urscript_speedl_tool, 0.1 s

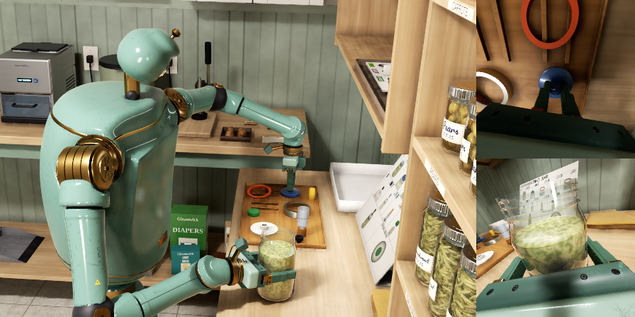R 130 822 1383, 89 10 44, 44 -1 -90, 98. L 207 862 1982, 1 100 -1, 26 0 97, 21. Base. Camera 901, 1 36 93, 100 -3 0

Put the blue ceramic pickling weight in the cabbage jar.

speedl(in_tool([-0.001, -0.006, -0.005, 0.00, 0.00, 0.00]), a=5) # right
rq_move(52) # right
speedl(in_tool([0.000, 0.000, 0.000, 0.00, 0.00, 0.00]), a=5) # left
rq_move(255) # left
set_base([0.000, 0.000, 0.00])
